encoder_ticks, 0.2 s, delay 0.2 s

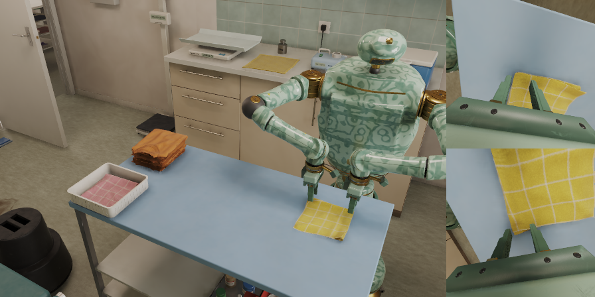R joints 96 31 -108 116 -124 84 -28, 400 -96 45, 0 5 -100, 100 1 0, 38. L joints 88 24 -98 111 -133 97 150, 398 56 44, -1 -2 -100, 100 1 -1, 38. Torso joints 301. Base. Camera 1611 196 1001, -74 -42 -52, -49 87 -2
3146,2403,817,3367,635,2999,1728,38,3047,2325,930,3316,533,3152,3752,38,301,0,0,2048

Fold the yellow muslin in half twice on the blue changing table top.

3141,2399,817,3342,641,2994,1715,28,3045,2319,931,3288,538,3145,3733,25,301,0,0,2048
